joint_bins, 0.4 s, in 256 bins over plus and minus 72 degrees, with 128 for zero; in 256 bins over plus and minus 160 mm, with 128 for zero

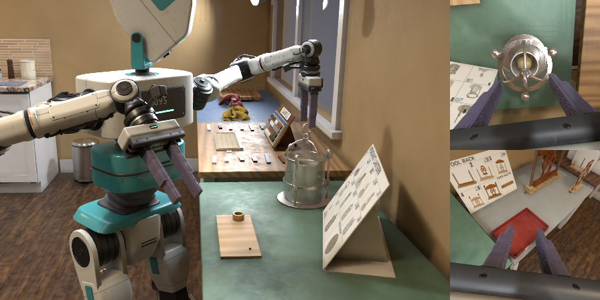R joints 92 65 -74 122 -124 79 61, 562 -292 342, 76 -6 -64, -7 -100 0, 42. L joints 58 106 -40 97 -80 107 -134, 281 584 309, 0 2 -100, -77 64 1, 90. Torso joints 398. Base. Camera 1220 -905 682, -65 71 -27, 74 67 1

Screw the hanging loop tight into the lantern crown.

128 128 128 128 128 128 128 84 92 146 151 135 142 113 193 255 128 128 128 128
